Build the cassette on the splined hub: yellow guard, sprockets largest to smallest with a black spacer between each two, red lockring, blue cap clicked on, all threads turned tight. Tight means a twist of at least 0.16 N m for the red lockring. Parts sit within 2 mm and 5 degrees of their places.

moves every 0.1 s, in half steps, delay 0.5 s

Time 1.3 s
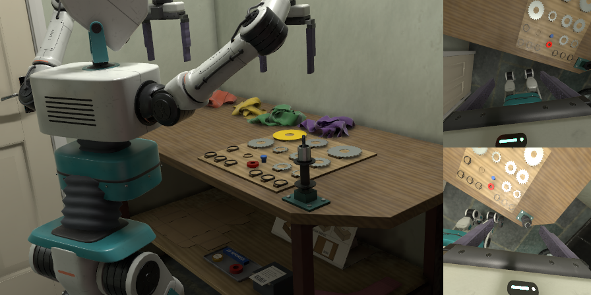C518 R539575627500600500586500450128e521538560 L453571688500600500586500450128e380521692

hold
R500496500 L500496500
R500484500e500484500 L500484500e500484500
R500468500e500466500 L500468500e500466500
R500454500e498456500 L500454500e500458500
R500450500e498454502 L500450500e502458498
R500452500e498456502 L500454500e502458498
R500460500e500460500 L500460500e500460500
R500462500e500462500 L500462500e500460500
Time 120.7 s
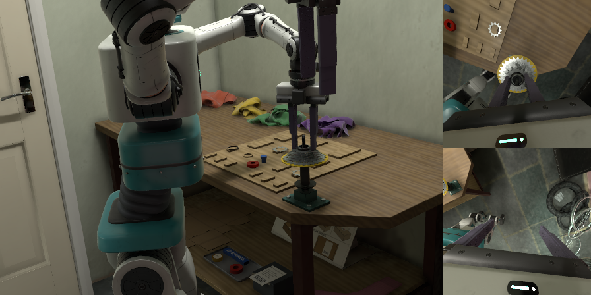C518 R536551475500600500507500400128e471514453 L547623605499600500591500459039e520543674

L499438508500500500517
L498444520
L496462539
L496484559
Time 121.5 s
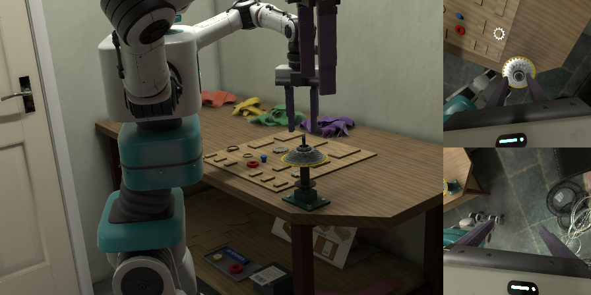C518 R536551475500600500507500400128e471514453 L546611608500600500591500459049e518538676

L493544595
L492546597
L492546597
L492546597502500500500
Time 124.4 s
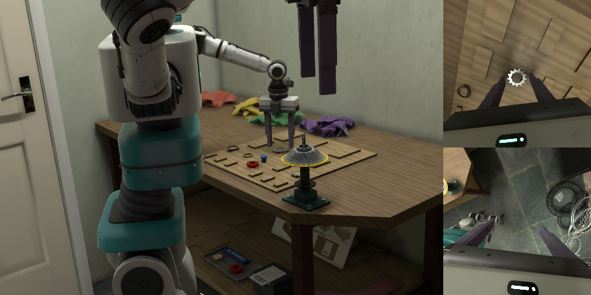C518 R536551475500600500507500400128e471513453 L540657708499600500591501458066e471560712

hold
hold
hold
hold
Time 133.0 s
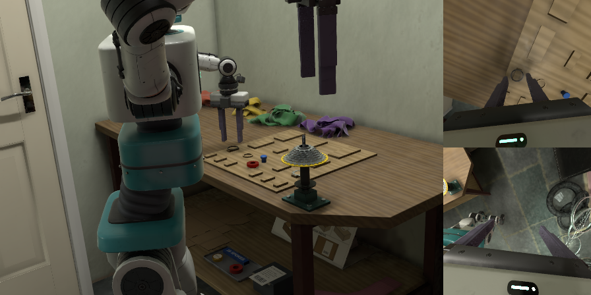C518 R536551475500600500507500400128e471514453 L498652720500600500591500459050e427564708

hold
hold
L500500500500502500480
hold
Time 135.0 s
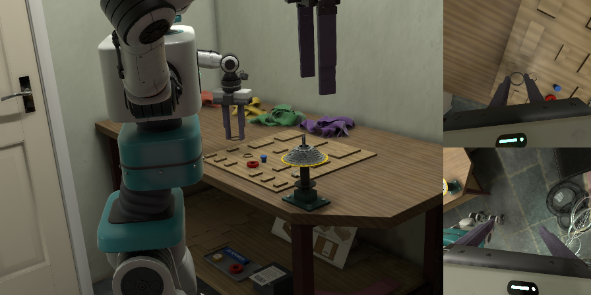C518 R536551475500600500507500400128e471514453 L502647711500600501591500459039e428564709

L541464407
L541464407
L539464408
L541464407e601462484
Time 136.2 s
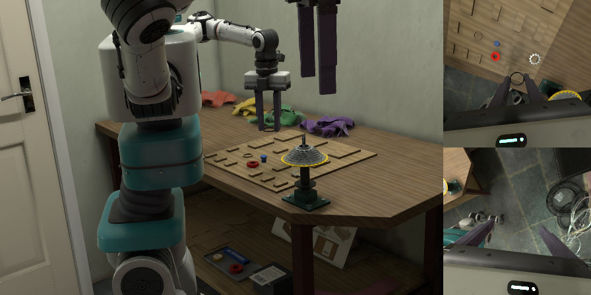C518 R536551475500600500507500400128e471513453 L528622649499600501591501459039e482548708

L539482412
L534498420
L525520445
L513538473
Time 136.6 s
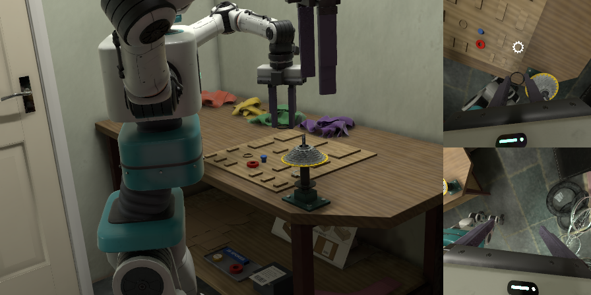C518 R536551475500600500507500400128e471513453 L537615628499600501591501458039e503542695

L505546489
L502544498
L500526500
hold
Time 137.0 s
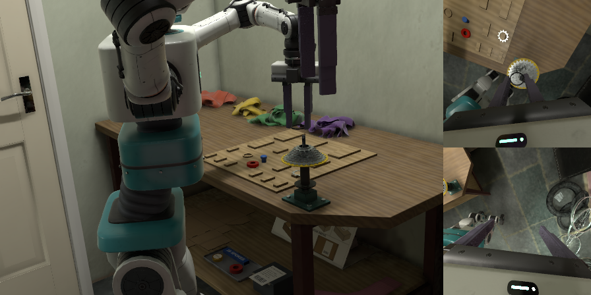C518 R536551475500600500507500400128e471513453 L545611609499600501591501458039e517537678

hold
L500506502500498500500
L500512500
L500510500
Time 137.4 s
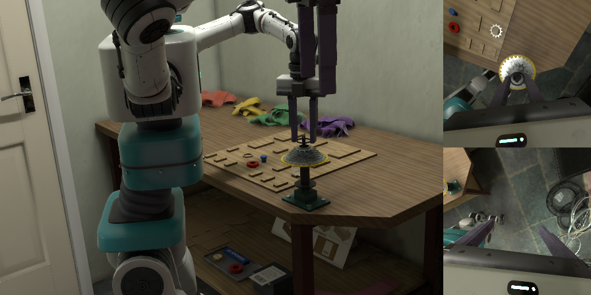C518 R536551475500600500507500400128e471513453 L547620605499600500591501458039e520542674

hold
hold
L500500500500500500510
hold
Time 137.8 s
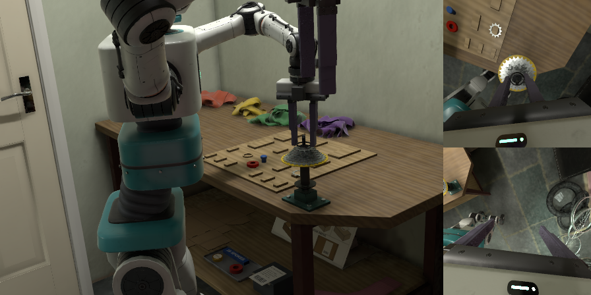C518 R536551475500600500507500400128e471514453 L547622605499600500591501459039e520542674

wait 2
L500494500
L500470500e496476496
L500446502500500500513e490466501
L500444516e485476512
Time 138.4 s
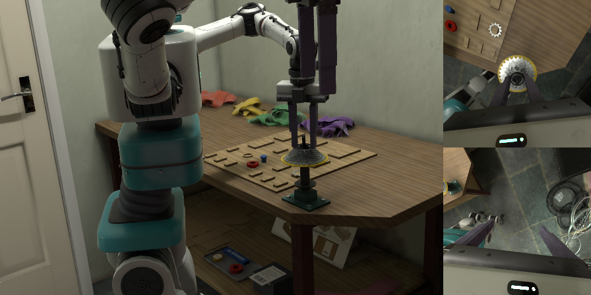C518 R536551475500600500507500400128e471514453 L547622605500600500591500459039e520543674

L501458534
L503482552
L501506566
L501540572
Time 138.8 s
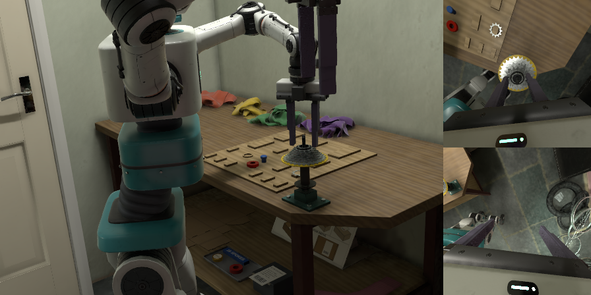C518 R536551475500600500507500400128e471514453 L547620605500600500591500459049e520541674

L503566570
L503580566
L503584566e473532533
L503584566e473534531
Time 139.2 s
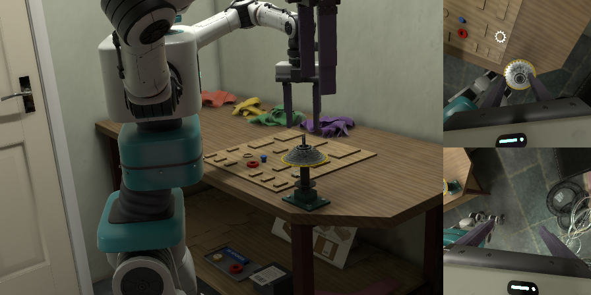C518 R536551475500600500507500400128e471514453 L547611612500600500591500459062e515538680

L502582564e473534529
L502582562
L502576558
L501562546
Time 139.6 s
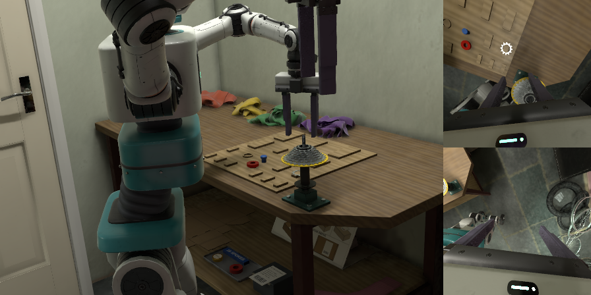C518 R536551475500600500507500400128e471514453 L548623627499600500591500459062e508545691

L501544532
L502522518
hold
hold
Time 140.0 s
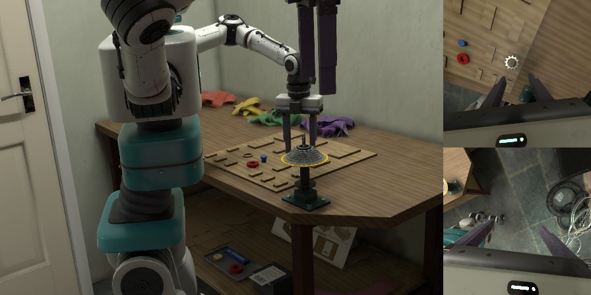C518 R536551475500600500507500400128e471514453 L548642642499600500591501459062e502553697

hold
hold
L500516500
L500530500500502500500
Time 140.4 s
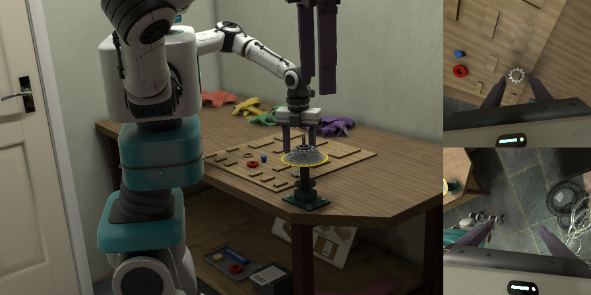C518 R536551475500600500507500400128e471514453 L549652649499600500591501459062e500557699

L500532500
L500526500
L498516500
hold
hold
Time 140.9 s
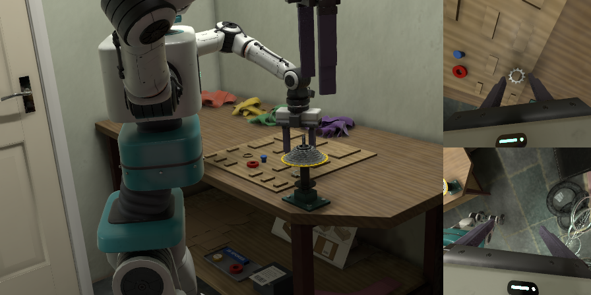C518 R536551475500600500507500400128e471514453 L549653649500600500591500459062e500558699

L500500500500500500480
hold
hold
hold
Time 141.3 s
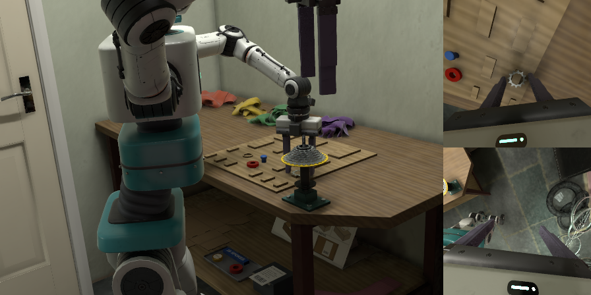C518 R536551475500600500507500400128e471514453 L548659649499600500591501458062e501561698

hold
hold
L502470496
Re500498500 L501438490e496470502
L499422474
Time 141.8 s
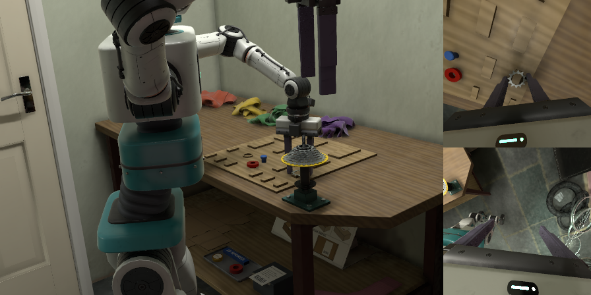C518 R536551475500600500507500400128e471514453 L548659649499600500591501458052e501561698

L498420456
L498420444
L498420440
L498422438e527458471
L498422438e529458467
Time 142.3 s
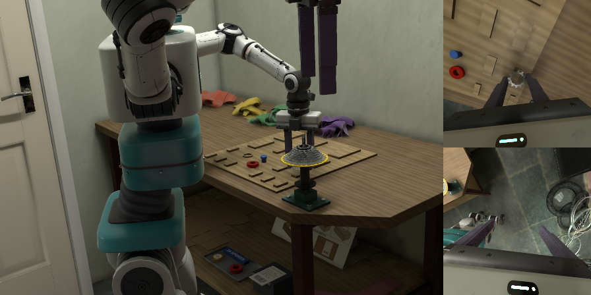C518 R536551475500600500507500400128e471513453 L549652648500600500591500458052e500557699

L498422438e529462465
L498424438
L497436432
L499450428
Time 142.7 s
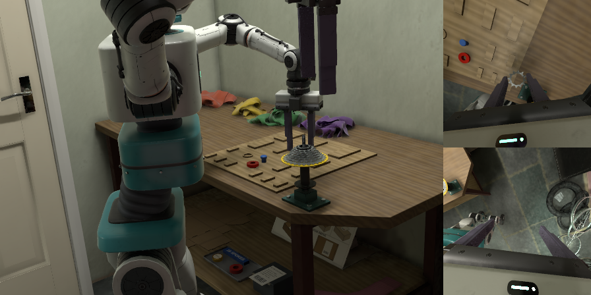C518 R536551475500600500507500400128e471513453 L548634637500600500591500458052e504551695

L499476430
L500500438
L498524458
L500538480e513510485
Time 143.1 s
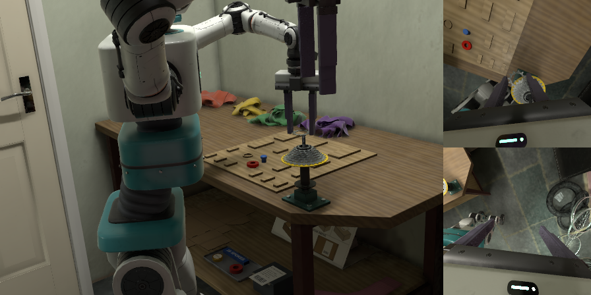C518 R536551475500600500507500400128e471513453 L547617623500600500591501458052e510541688

L499544492
L500540498
L500524500500498500500
L500508500
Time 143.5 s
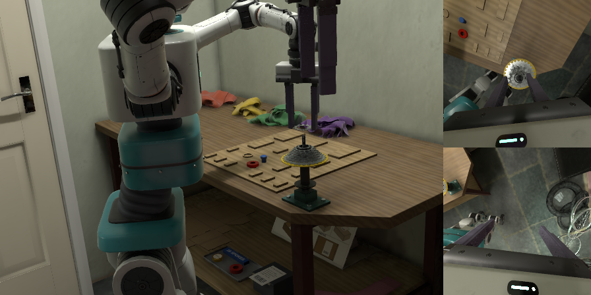C518 R536551475500600500507500400128e471513453 L547611609499600501591501458052e518538676

hold
hold
L500508500
L500514500
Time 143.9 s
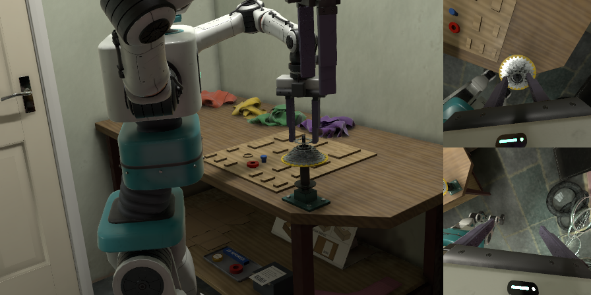C518 R536551475500600500507500400128e471513453 L547620605499600500591501458052e520541674

hold
hold
hold
L502500502500500500510
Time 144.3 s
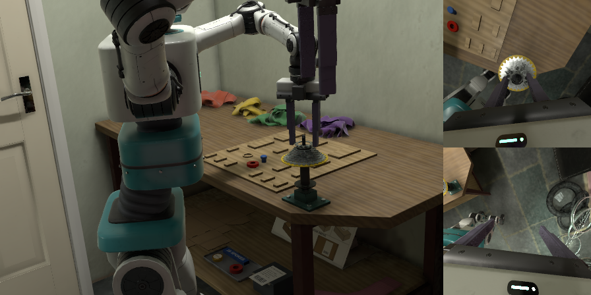C518 R536551475500600500507500400128e471513453 L547621605499600500591501459052e520542674

hold
L500500500
hold
hold
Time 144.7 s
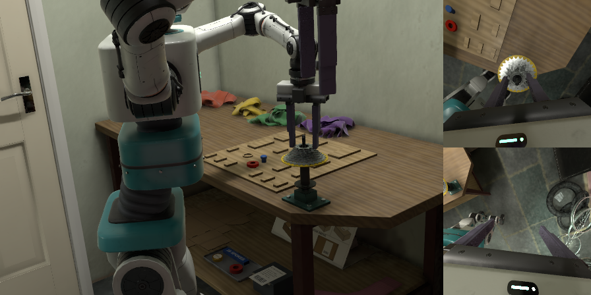C518 R536551475500600500507500400128e471513453 L547623605499600500591501459052e520542674

L500500500
L500484500
L500454500
L497440508
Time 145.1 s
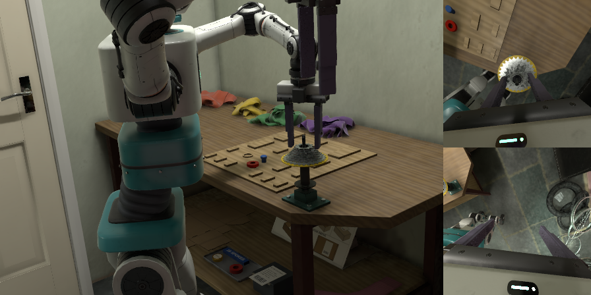C518 R536551475500600500507500400128e471513453 L547623605499600500591501459062e520543674

L488450521
L480468538500498500500
L472490557500496500500e459494552
L467514572500496500486e450506563
L462538580500494502500e444522568
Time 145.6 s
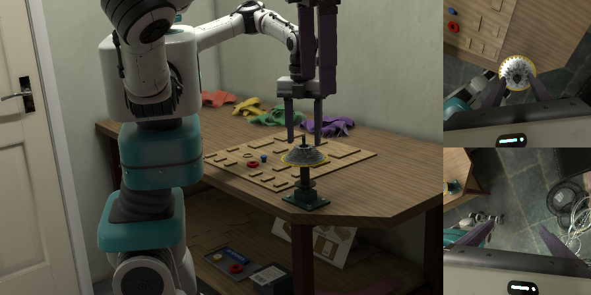C518 R536551475500600500507500400128e471513453 L547618605499600500591501459062e520540674

L460552582500492502500
L460556582502494500500
L460558580502494500500
L460558580500492502500
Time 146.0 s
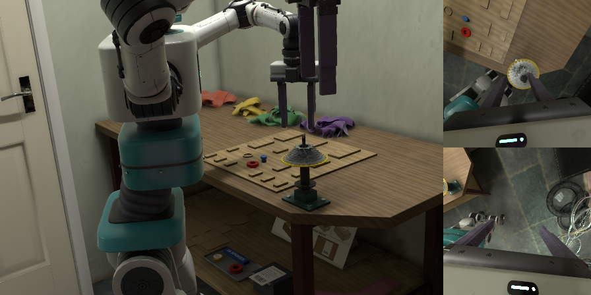C518 R536551475500600500507500400128e471513453 L543610613500600500592500461062e513537682

L460558582500492502500
L460558582502494500500
L462556580502494500500
L462556580502494500500
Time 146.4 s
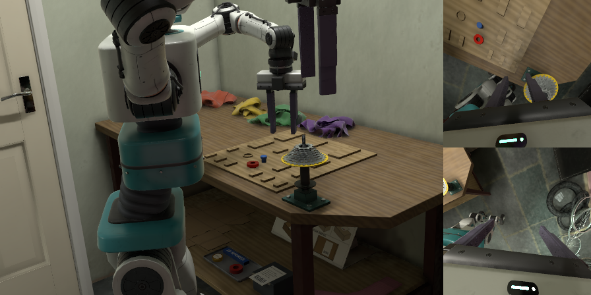C518 R536551475500600500507500400128e471513453 L534621632500600500594500465048e499544698

L462558580502494500500
L462556578502492500500
L467548568
L475536553500496500500
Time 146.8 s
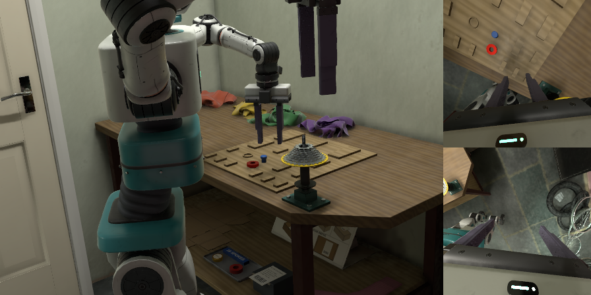C518 R536551475500600500507500400128e471513453 L526634650500600500595500470048e481553709

L483522534
hold
L500500502
hold
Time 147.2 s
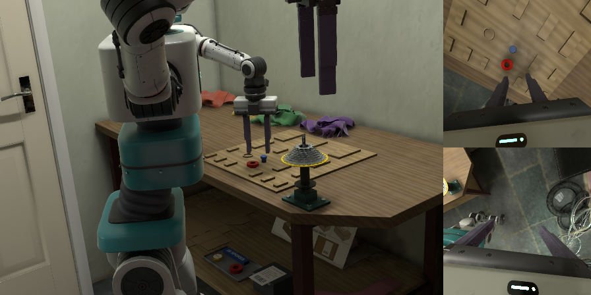C518 R536551475500600500507500400128e471513453 L518645666500600500597500474048e461559713

hold
L502516500
L502532500
L500534502
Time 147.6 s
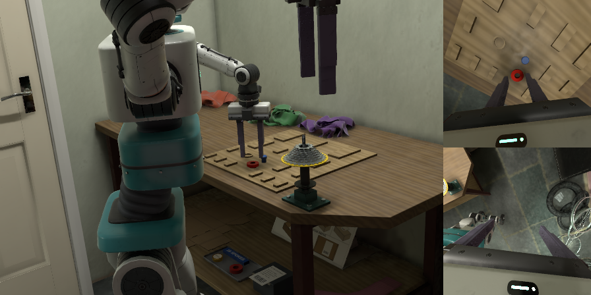C518 R536551475500600500507500400128e471513453 L513652676500600500597500477048e453560714

L498526500
L500514500
hold
hold
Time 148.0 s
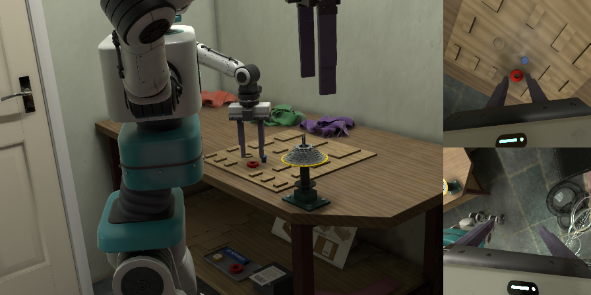C518 R536551475500600500507500400128e471513453 L514653675500600500597500477048e454560714

L500500500500500500480
hold
hold
hold
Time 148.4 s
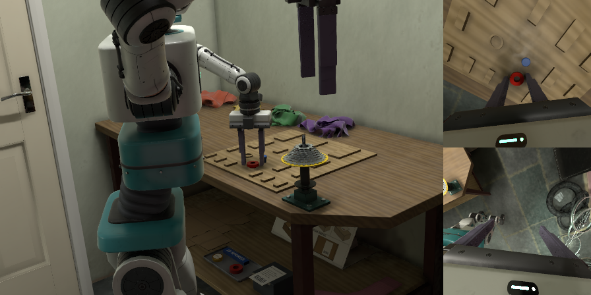C518 R536551475500600500507500400128e471513453 L514659676500600500597500477048e457560714

hold
hold
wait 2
L502470496
L507440487
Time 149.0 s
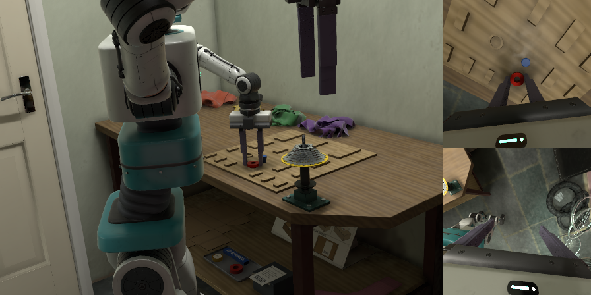C518 R536551475500600500507500400128e471513453 L514659676500600500597500477039e457560714

L517432466500498500500
L526436443500496500500
Re500500500 L533442430500494502500e576478494
L537444424500494502500e589470487
L539444424500494500500e589468481
L536446422500494500500
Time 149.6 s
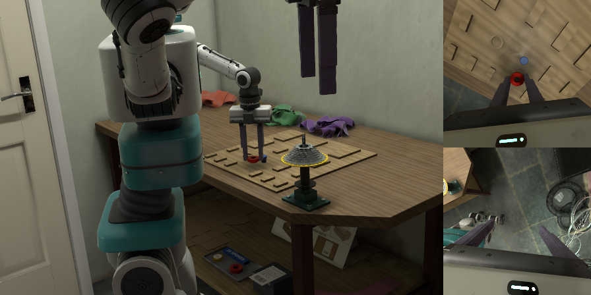C518 R536551475500600500507500400128e471513453 L514652674500600500597500477039e455560714

L537446424498492500500
L537448424498492500500
L536448422500494498500
L538446422500494498500e573460450
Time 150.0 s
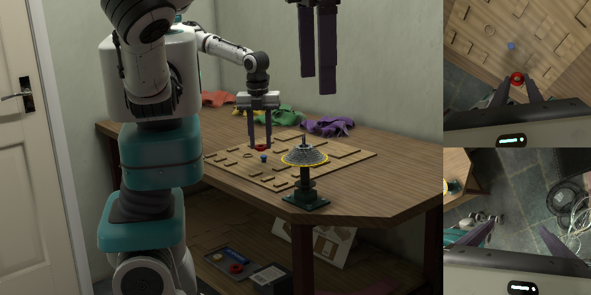C518 R536551475500600500507500400128e471513453 L520640662500600501598501481039e470556712

L539444424498492500500e567458445
L537446424498492500500e560462442
L536452422498494500500
L538458422500494498500
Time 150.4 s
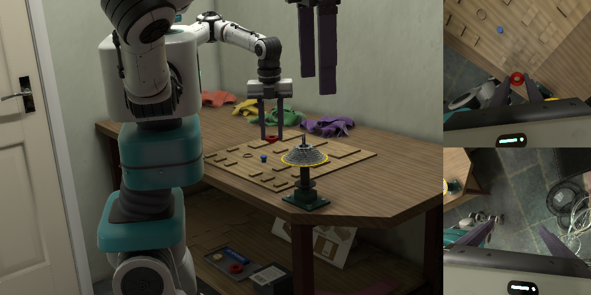C518 R536551475500600500507500400128e471513453 L529627643499600501599501487039e489549705

L537474424500494498500
L533494430
L523518451498496500500
L514536475
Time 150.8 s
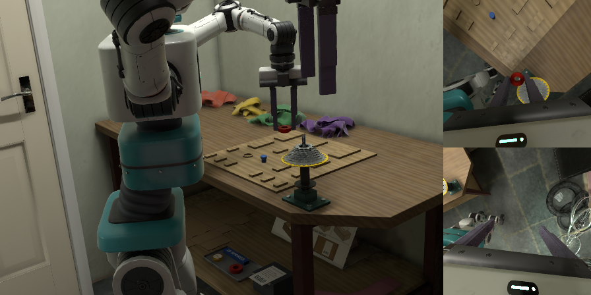C518 R536551475500600500507500400128e471513453 L537615625499600501600501492039e505540692

L507542491
L502540498
L500524500e502504500
L498508500
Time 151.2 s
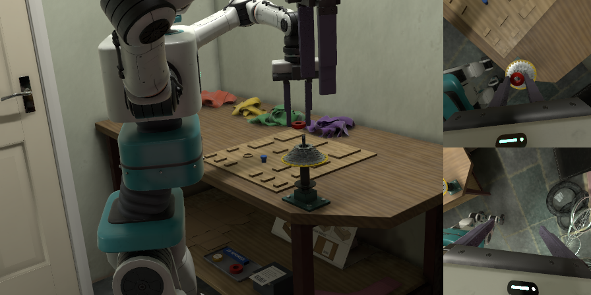C518 R536551475500600500507500400128e471513453 L545609609499600501600501496039e516536677

hold
L500500500
hold
L500504500
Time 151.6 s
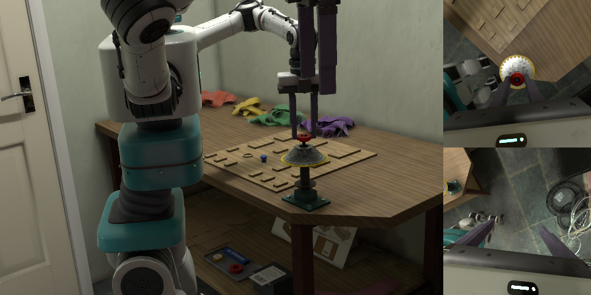C518 R536551475500600500507500400128e471513453 L547617605499600500600501498039e519540674

L500506500
L500508500
L500508500
hold
hold
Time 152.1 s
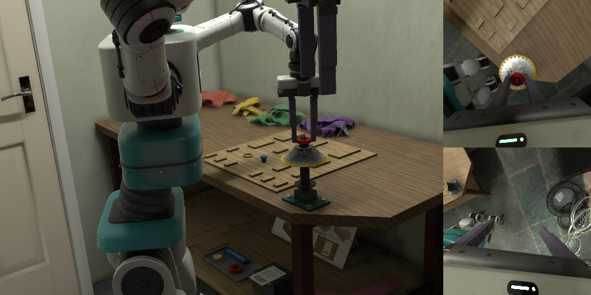C518 R536551475500600500507500400128e471513453 L547618605499600500600501498039e519539674

L500502500500542500500
L500502500500584500500
L500502500500598500500
L500502500498598500500e500508502
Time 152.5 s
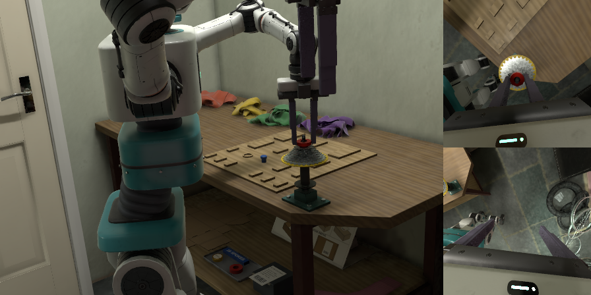C518 R536551475500600500507500400128e471513453 L546620605499600500600501498039e520540674

L500502500498598500500
L500502500500598500500
L502502500500598500500e502508500
L502502500498598500500
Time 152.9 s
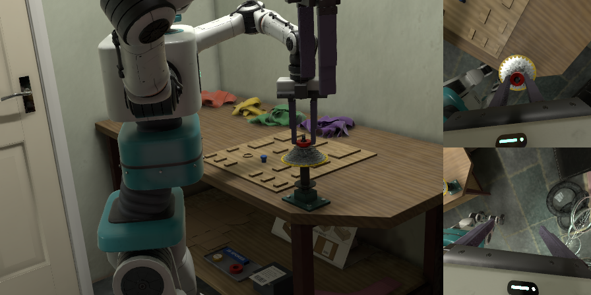C518 R536551475500600500507500400128e471513453 L547620605499600500594501467039e520542674

L502502500498598500500
L502502500498598500500e500508502
L502502500498598500500
L502502500500598500500
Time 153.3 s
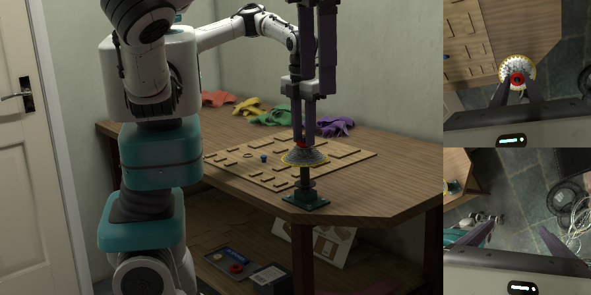C518 R536551475500600500507500400128e471513453 L547620605499600501546501411039e520544674

L500502500500596500500e502504498
L500502500498596500500
L500502500498598500500
L500502500498592500500
